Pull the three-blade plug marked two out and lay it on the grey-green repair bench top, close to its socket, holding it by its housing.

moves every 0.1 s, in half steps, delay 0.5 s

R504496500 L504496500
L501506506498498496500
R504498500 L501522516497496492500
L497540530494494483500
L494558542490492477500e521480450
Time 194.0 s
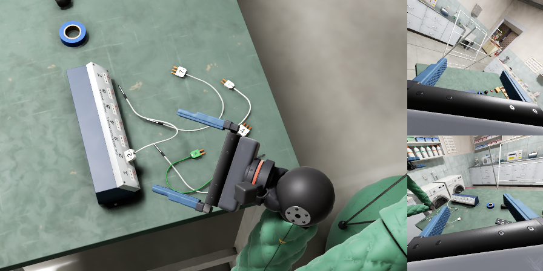C565 R516765536434507425425497566110e643846554 L494735355407507536530458586110e529849300

L492570547486490473500e535452409
L491576549487490469489e543420385
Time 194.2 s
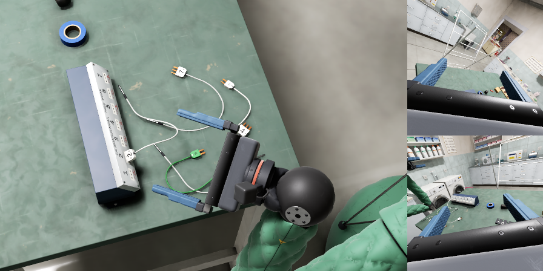C565 R516765536434507425425497566110e643846554 L494736355407508536529458586110e529849300

L491578551487490467500e531410404
R502496500 L493580552487490467475e511418447
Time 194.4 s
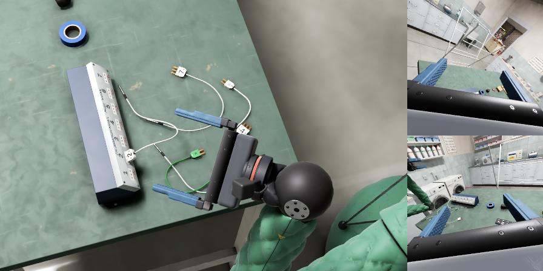C565 R516765536434507425425497566110e643846554 L494739357407512534526458587110e530849299

L491580551487490469500
R502498500 L489580549487490469486
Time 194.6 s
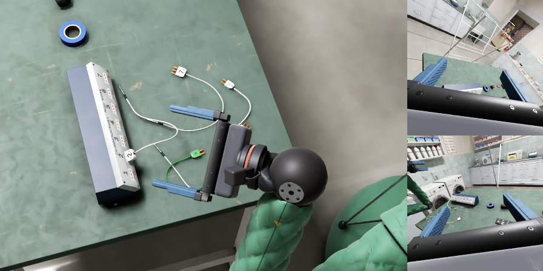C565 R516766536434507425425497566110e643846554 L493747362407523529519460590110e531847295

L492572541487492471500e493420485
R506496501 L495558532490494475500e495430489
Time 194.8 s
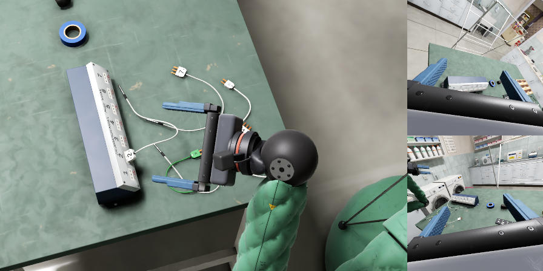C565 R516765536434507425425497566110e643846554 L491753366409532525512462592110e536838282

R504496500 L496550526492494477500e480474518
L493552528492494477486e463524551
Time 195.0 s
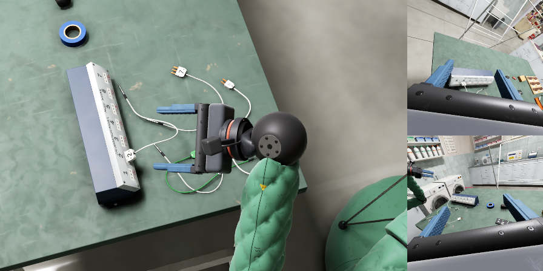C565 R516765536434507425425497566110e643846554 L490765374414547518502467594085e537829276

L491566537490492475500e456532564
L488578539489490471487e463508555
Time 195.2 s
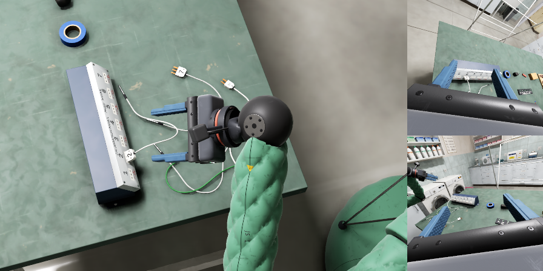C565 R516766536434507425425497566110e643846554 L488774379419557512495472596071e537820273

L487582537487490469500e468496545
R506494499 L485578529487490469500e475486534
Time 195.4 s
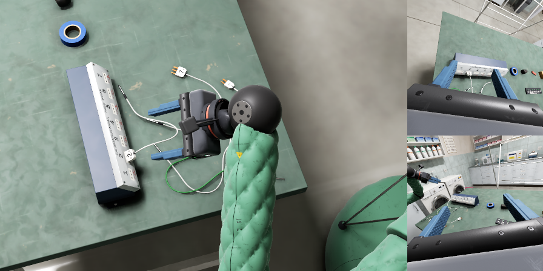C565 R516765536434507425425497566110e643846554 L487780382424565507490476597071e536812271

L486574521488490473500e479486528
L485564513492492479500e486488517
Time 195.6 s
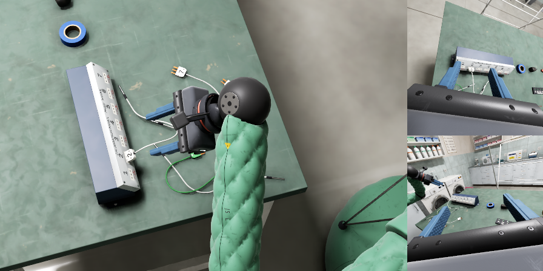C565 R516765536434507425425497566110e643846554 L486787385430571504485481597057e533813276

L483550506e496488504
L488530501500500496500e503488494
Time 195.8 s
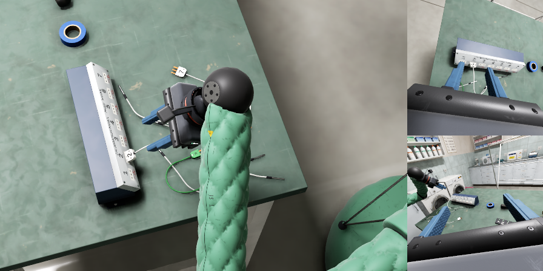C565 R516766536434507425425497566110e643846554 L484796389439579497479488597044e529814281

L498512498
L502500500
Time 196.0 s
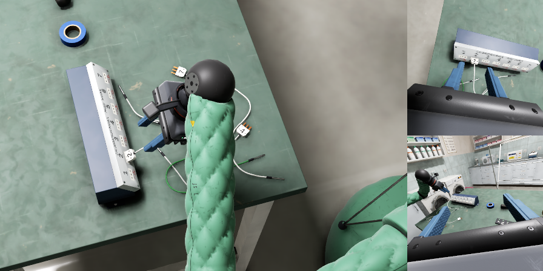C565 R516765536434507425425497566110e643846554 L482805392448585490474495597044e527812284

R504498502
hold
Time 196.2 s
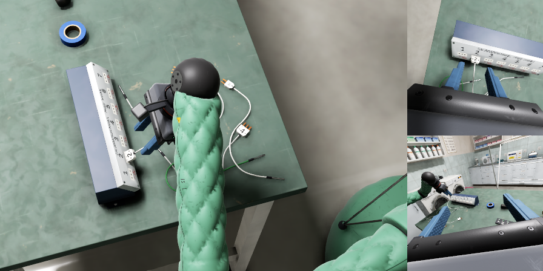C565 R516766536434507425425497566110e643846554 L480813393454588487472500596044e526810285

hold
hold
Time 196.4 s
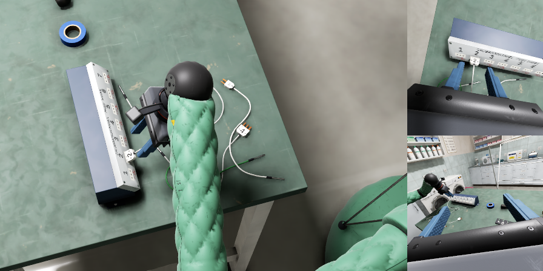C565 R516765536434507425425497566110e643846554 L479816393455589487472500596044e526808284

L506492499
hold
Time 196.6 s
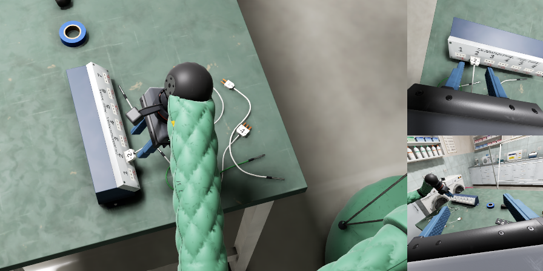C565 R516765536434507425425497566110e643846554 L479816394455589487472500596044e526808284

L504494500
hold
hold
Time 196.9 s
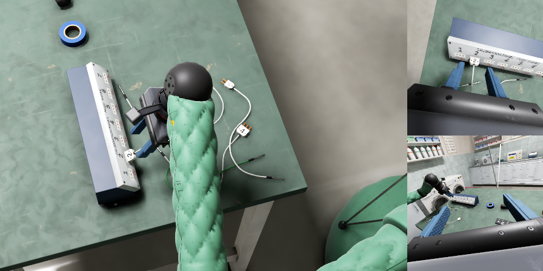C565 R516765536434507425425497566110e643846554 L479816394455589487472500596044e526808284

hold
L496512498
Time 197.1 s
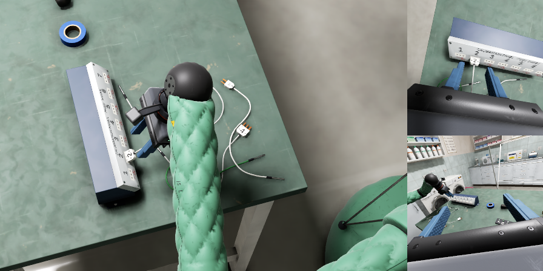C565 R516765536434507425425497566110e643846554 L479815393455589487472500596044e526808284

L488528497500500502500
L484536495
L482540494500500500494
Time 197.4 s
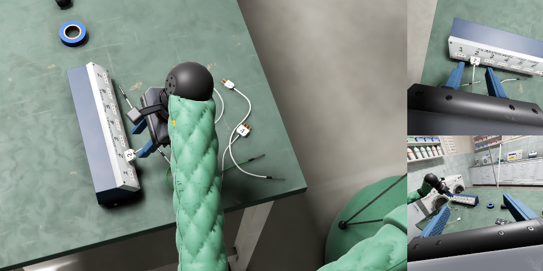C565 R516765536434507425425497566110e643846554 L479815393455589487472500596044e526808284

L484534497
L488524497
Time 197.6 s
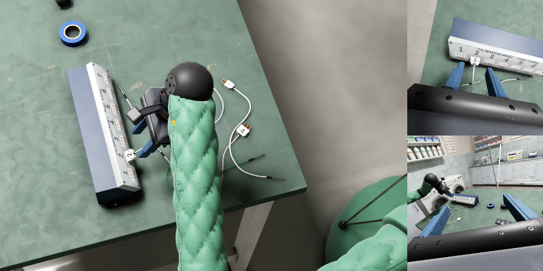C565 R516765536434507425425497566110e643846554 L479816393455588487472500596044e526808284

L496512498
hold
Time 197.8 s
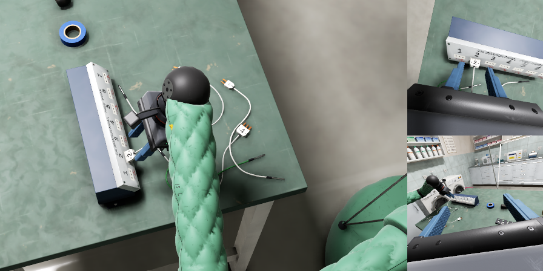C565 R516765536434507425425497566110e643846554 L478819393455588487472500596044e527808283

hold
L502496500500500502462
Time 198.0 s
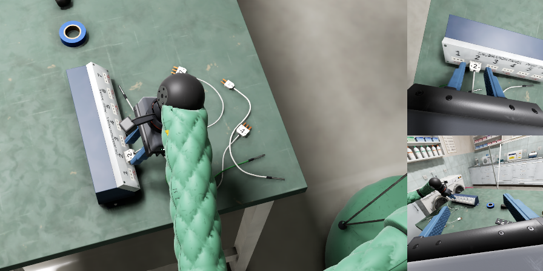C565 R516765536434507425425497566110e643846554 L475825392455588487472500596038e528808281

hold
hold
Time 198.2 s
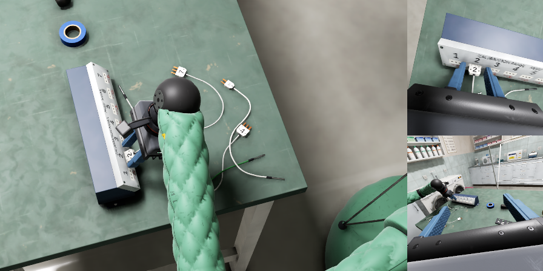C565 R516765536434507425425497566110e643846554 L474827392455588487472500596038e529809281

hold
hold
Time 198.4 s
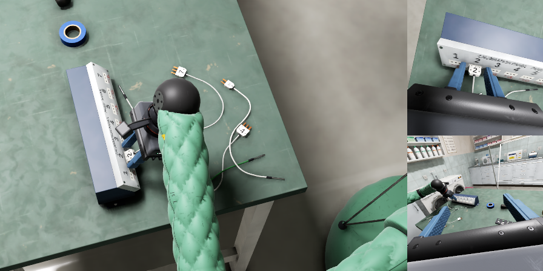C565 R516765536434507425425497566110e643846554 L474828392455588487472500596038e529809281

hold
hold
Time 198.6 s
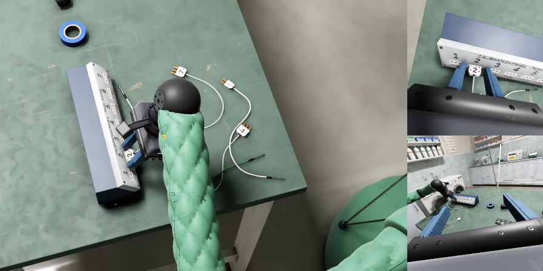C565 R516765536434507425425497566110e643846554 L473828392454588487472500596026e529809281

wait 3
L506492503
L510490503
L518484506500500500500
L523480508
L527476509
L525480508
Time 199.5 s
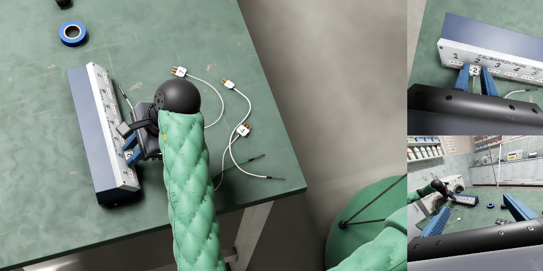C565 R516765536434507425425497566110e643846554 L473828392454588487472500596023e529809280

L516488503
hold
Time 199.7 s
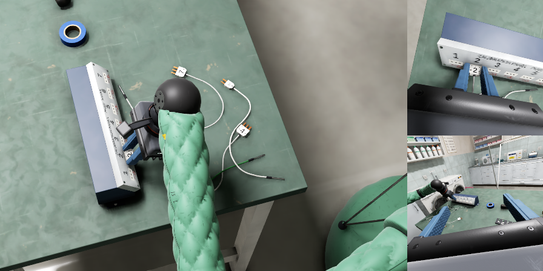C565 R516765536434507425425497566110e643846554 L474827392454588487472500596023e529809281

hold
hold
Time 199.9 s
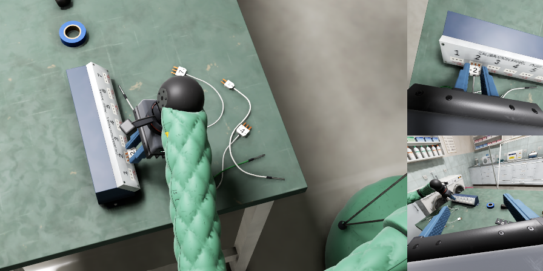C565 R516765536434507425425497566110e643846554 L476826393454588486471500596023e528809281

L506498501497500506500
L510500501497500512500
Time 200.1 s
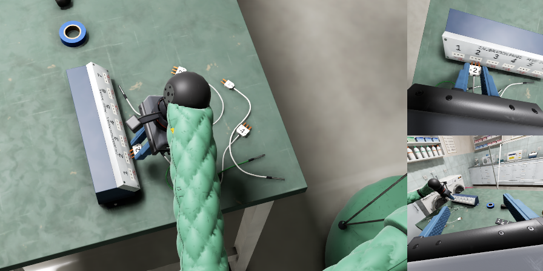C565 R516765536434507425425497566110e643846554 L479824394454588487472500596024e528809282

L514508501494500518500
L516520501494500522500
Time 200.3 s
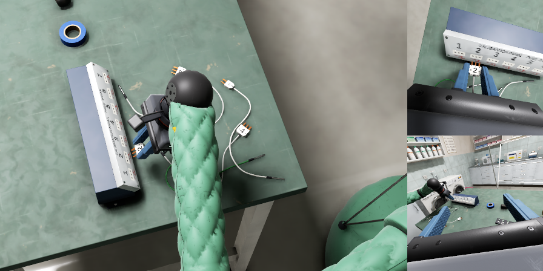C565 R516765536434507425425497566110e643846554 L479823394455588487472500596024e528809282

L514532501492500525500
L512536501491500527500
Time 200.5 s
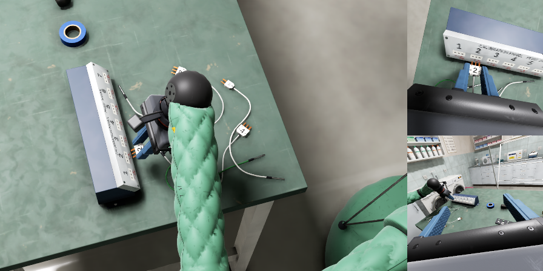C565 R516765536434507425425497566110e643846554 L479823394455588487472500596023e528809282

L510538501494500524500
L508536501494500520500
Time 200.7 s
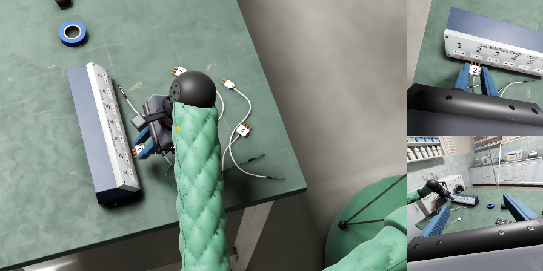C565 R516765536434507425425497566110e643846554 L480824394451586485472500596023e528809282

L506526501495500514500
L504520500
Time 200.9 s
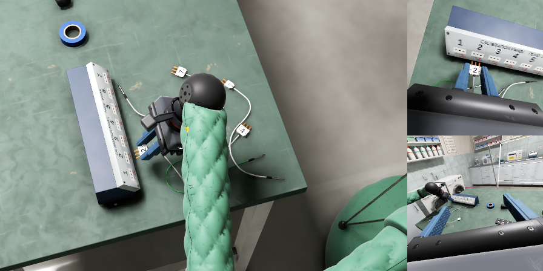C565 R516765536434507425425497566110e643846554 L481825394446583484472500596023e528810281

L502512500500500502500
L502506500
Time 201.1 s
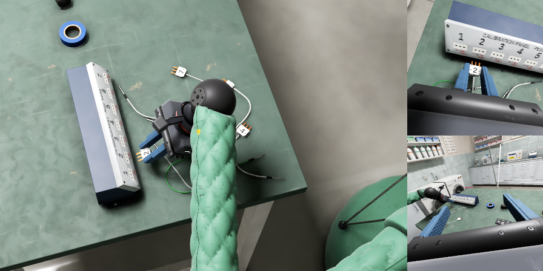C565 R516765536434507425425497566110e643846554 L482830394438576481472500596023e529811281

L504502500
hold
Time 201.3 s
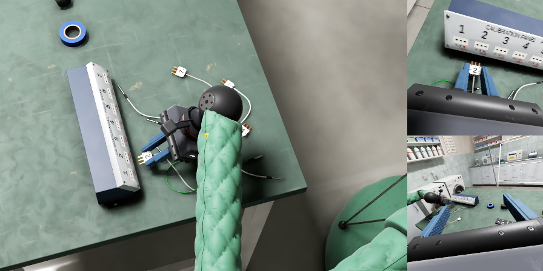C565 R516765536434507425425497566110e643846554 L483835394431569479472500596023e529812281

hold
hold
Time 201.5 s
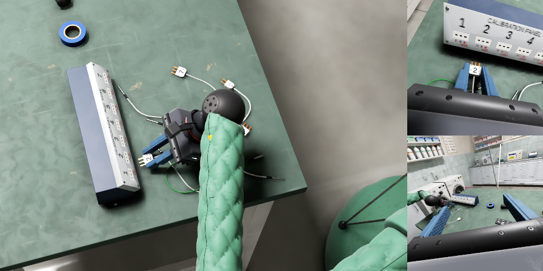C565 R516765536434507425425497566110e643846554 L483838394429567478471501596023e529813281

hold
L502498500500500500521
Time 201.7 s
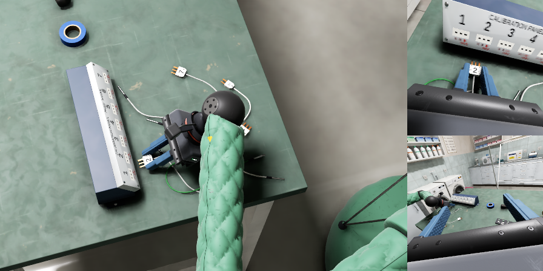C565 R516765536434507425425497566110e643846554 L483839394429567479471500596023e529813281

hold
hold
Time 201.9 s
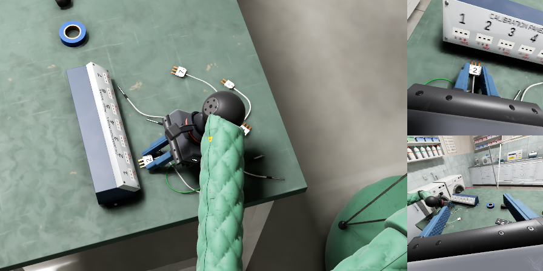C565 R516765536434507425425497566110e643846554 L483839394429567479471500596023e529813281

hold
hold
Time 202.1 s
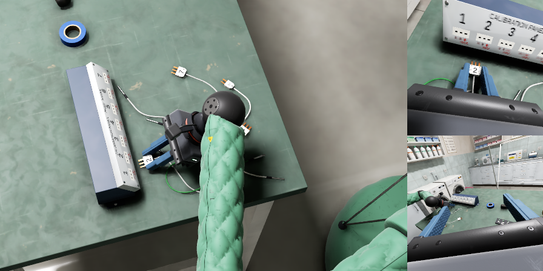C565 R516765536434507425425497566110e643846554 L483839394429567479471500596023e529813281

hold
L506488501500500496500
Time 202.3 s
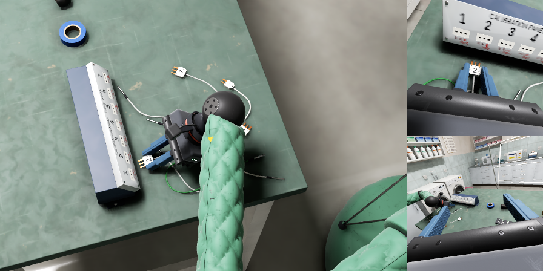C565 R516765536434507425425497566110e643846554 L483839394429567479471500596023e529813281

L510468503503500490500
L520444506505500486536
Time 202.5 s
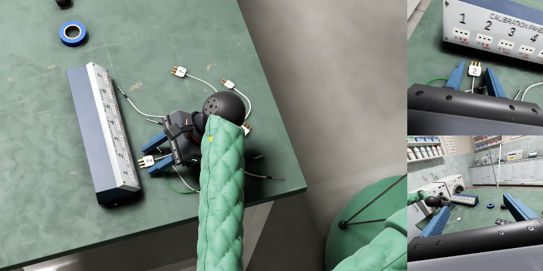C565 R516765536434507425425497566110e643846554 L483839394429567479471500596044e529813281

L533424509506500480500
L539422510506502478500
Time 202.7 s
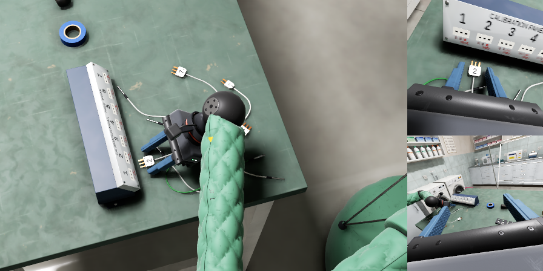C565 R516765536434507425425497566110e643846554 L483839394429567479471500596044e529813281

L533438509505500484500
L528450507503500488500e484492523
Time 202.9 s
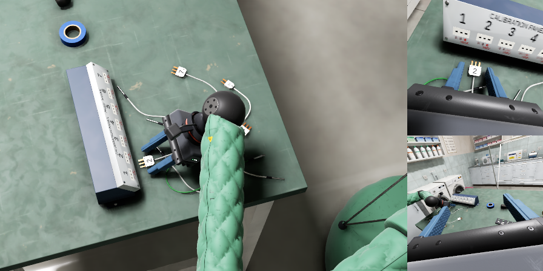C565 R516765536434507425425497566110e643846554 L483838394430568479471501596044e529813281

L528456507503500488500e487474515
L528458507503500490500e489462511
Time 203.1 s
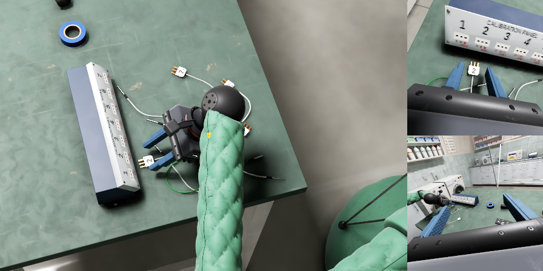C565 R516765536434507425425497566110e643846554 L485833395433572480472500596044e529812281

L526462506503500492500e489466513
R504498500 L516478503e493482507
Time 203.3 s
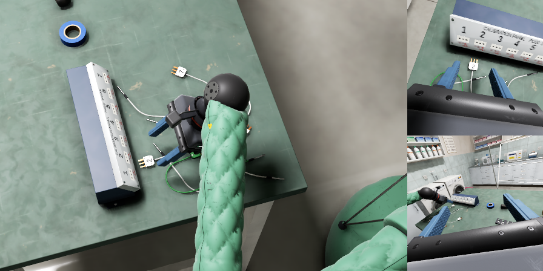C565 R516765536434507425425497566110e643846554 L489825396439577482472500596071e527811283

hold
L502496500
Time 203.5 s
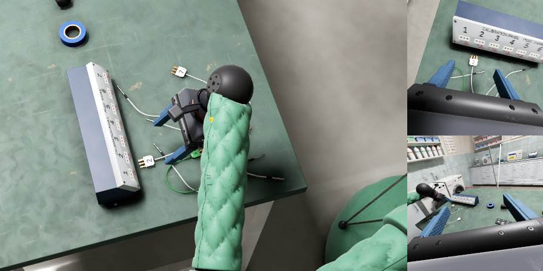C565 R516765536434507425425497566110e643846554 L492820397443580483472500596080e526810285

hold
hold
